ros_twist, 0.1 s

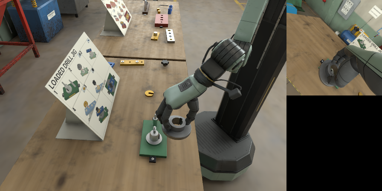R 689 265 147, -1 0 -100, 94 -33 -1, 48, tips 20 21 149, 31 88 150, 8 88 150, -14 52 67. Base. Camera 1001 608 649, -36 -67 -65, -88 47 0

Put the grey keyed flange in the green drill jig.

twist: {linear: {x: 0.072, y: -0.081, z: -0.011}, angular: {x: 0.04, y: -0.03, z: -1.07}}
gripper: {position: 0.033}
thumb: {thumb_x: 0.000, thumb_y: 0.000, thumb_z: 0.000}
index: {index_x: 0.000, index_y: 0.000, index_z: 0.000}
middle: {middle_x: 0.000, middle_y: 0.000, middle_z: 0.000}
ring: {ring_x: 0.000, ring_y: 0.000, ring_z: 0.000}
cmd_vel: {linear: {x: 0.000, y: 0.000}, angular: {z: 0.00}}
